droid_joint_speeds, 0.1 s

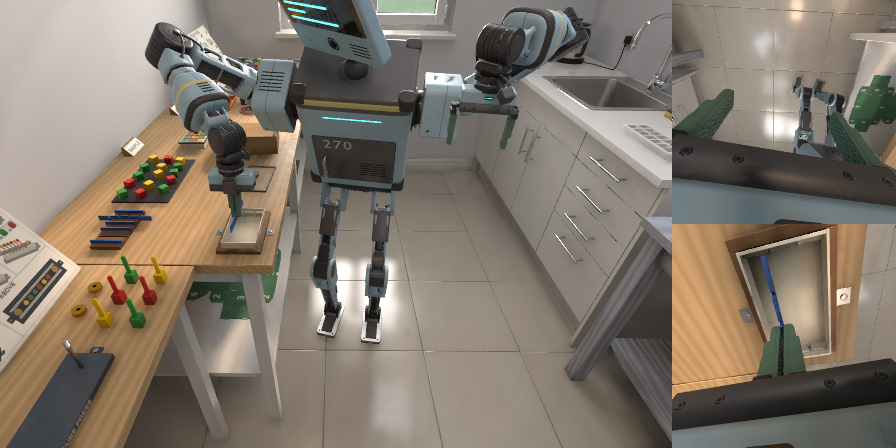R joints -11 135 30 127 -76 55 49, 423 -271 74, 9 -1 -100, -20 98 -3, 2. L joints 30 129 27 122 -43 90 -140, 332 320 299, 0 0 -100, 0 -100 0, 110. Torso joints 394. Base. Camera 1206 154 675, -78 -15 -60, -19 98 1

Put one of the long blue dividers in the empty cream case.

[-0.02, 0.00, 0.01, 0.01, -0.02, 0.00, 0.02, 0.96, 0.01, -0.02, -0.01, 0.00, -0.01, 0.01, -0.01, 0.00, -0.001, 0.000, 0.000, 0.00]
